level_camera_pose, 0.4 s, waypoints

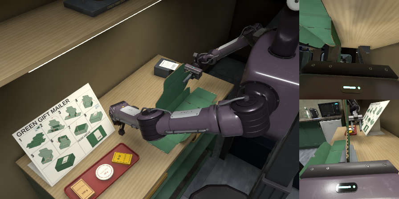R 185 915 1146, -60 13 -79, -79 1 61, 3. L -49 967 937, 49 59 64, -79 0 61, 50. Base. Camera 1076, -1 68 74, 100 1 0
R546729537440513421421501561003 L488742484549559564421500561050 B500500500

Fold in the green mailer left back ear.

R547729536439514422421500561000 L494756488549559564420500560060
